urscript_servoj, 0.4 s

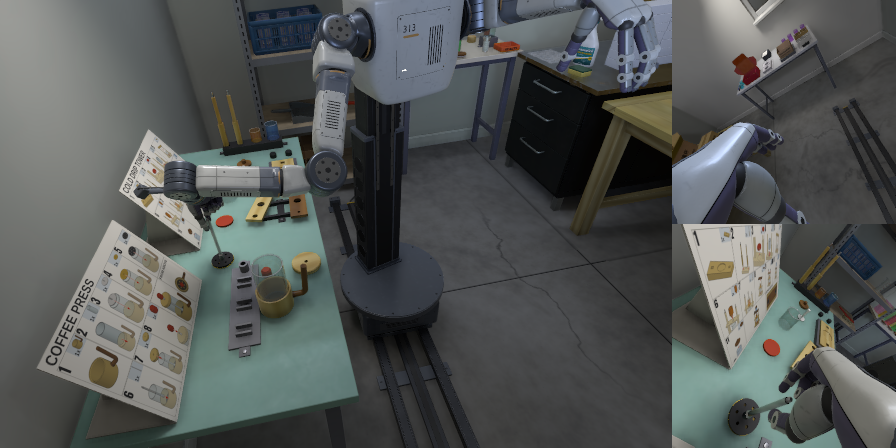R joints 41 21 92 87 -81 -103 86, 104 -656 153, 0 0 -100, -94 33 0, 12, tips 15 28 124, 15 66 126, 7 44 75, -10 40 66, -22 39 60. L joints 105 12 -74 80 66 -97 63, 610 -12 544, 0 0 -100, -100 0 0, 96, tips 15 12 123, 21 -106 124, 4 -106 125, -13 -107 122, -28 -104 102. Torso joints 778. Base. Camera 1015 -647 776, -72 29 -63, 43 90 -8
servoj([0.7148, 0.3709, 1.6141, 1.5226, -1.4144, -1.7934, 1.5083]) # right
rq_move(222) # right
set_thumb([0.015, 0.028, 0.124]) # right
set_index([0.015, 0.066, 0.126]) # right
set_middle([0.007, 0.044, 0.075]) # right
set_ring([-0.010, 0.040, 0.066]) # right
set_little([-0.022, 0.039, 0.060]) # right
servoj([1.8259, 0.2127, -1.2844, 1.3906, 1.1575, -1.6857, 1.0988]) # left
rq_move(0) # left
set_thumb([0.015, 0.012, 0.123]) # left
set_index([0.021, -0.106, 0.124]) # left
set_middle([0.004, -0.106, 0.125]) # left
set_ring([-0.013, -0.107, 0.122]) # left
set_little([-0.028, -0.104, 0.102]) # left
set_torso([0.778])
set_base([0.000, 0.000, 0.0000])

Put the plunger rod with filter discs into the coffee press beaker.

servoj([0.6841, 0.2175, 1.5954, 1.7390, -1.3070, -1.5581, 1.0725]) # right
set_thumb([0.015, 0.027, 0.124]) # right
set_middle([0.006, 0.044, 0.074]) # right
set_little([-0.021, 0.039, 0.060]) # right
servoj([1.8268, 0.2148, -1.2829, 1.3923, 1.1587, -1.6866, 1.0984]) # left
set_base([0.000, 0.000, -0.0002])
